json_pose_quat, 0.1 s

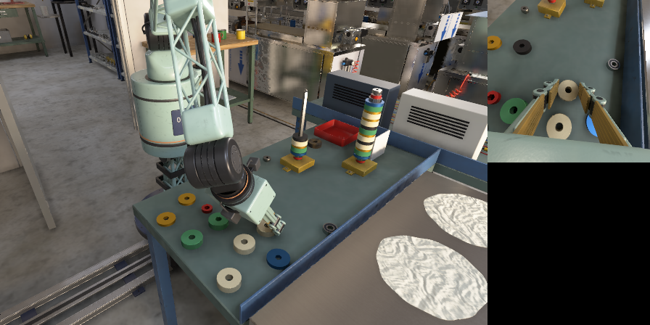R 820 -187 31, -10 57 -82, 98 18 0, 54. Camera 1252 -669 609, -63 58 -52, 67 74 2
{"arm": {"position": [0.820, -0.187, 0.031], "rotation": [0.231, -0.612, -0.731, -0.195], "gripper": 0.054}}

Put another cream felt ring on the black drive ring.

{"arm": {"position": [0.820, -0.184, 0.045], "gripper": 0.044}}
